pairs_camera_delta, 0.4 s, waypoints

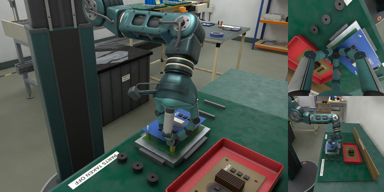R 70 94 573, 0 89 46, 37 -43 82, 20, tips 0 -19 151, 15 9 152, -16 9 151. Base. Camera 428, 0 -89 -46

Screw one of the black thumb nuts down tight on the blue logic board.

position x=+0 y=-1 z=-1 rotation rx=+0.1 ry=+45.8 rz=+23.5 grip=-14 thumb thumb_x=+0 thumb_y=+7 thumb_z=-3 index index_x=-11 index_y=-7 index_z=-6 middle middle_x=+11 middle_y=-7 middle_z=-6 | base forward=+0 left=+0 turn_left=+0.0
